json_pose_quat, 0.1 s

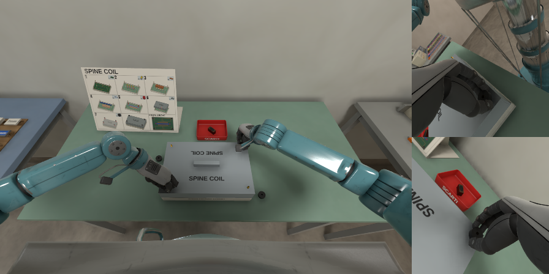R 483 -150 104, -1 0 -100, 99 14 -1, 19, tips 14 29 124, 24 63 125, 6 64 125. L 308 145 104, 0 1 -100, 25 97 1, 18, tips 17 -29 124, 24 -62 125, 7 -63 125. Base. Head 0 53. Camera 101 0 668, 60 0 -80, 0 -100 0
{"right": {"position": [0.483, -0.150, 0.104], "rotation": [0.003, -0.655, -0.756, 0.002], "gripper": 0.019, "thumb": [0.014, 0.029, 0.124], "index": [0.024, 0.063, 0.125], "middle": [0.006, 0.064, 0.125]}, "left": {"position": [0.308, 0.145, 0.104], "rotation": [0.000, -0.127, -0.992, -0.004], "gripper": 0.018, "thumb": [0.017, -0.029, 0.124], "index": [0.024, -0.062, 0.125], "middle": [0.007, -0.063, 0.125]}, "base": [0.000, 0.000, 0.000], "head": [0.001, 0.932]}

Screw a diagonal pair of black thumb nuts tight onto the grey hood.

{"right": {"position": [0.483, -0.151, 0.104], "rotation": [-0.003, -0.826, -0.564, 0.002], "gripper": 0.004, "thumb": [0.017, 0.043, 0.120], "index": [0.022, 0.053, 0.122], "middle": [0.006, 0.057, 0.123]}, "left": {"position": [0.308, 0.144, 0.104], "rotation": [0.003, -0.371, -0.929, -0.003], "gripper": 0.004, "thumb": [0.017, -0.045, 0.119], "index": [0.023, -0.055, 0.123], "middle": [0.006, -0.056, 0.122]}}
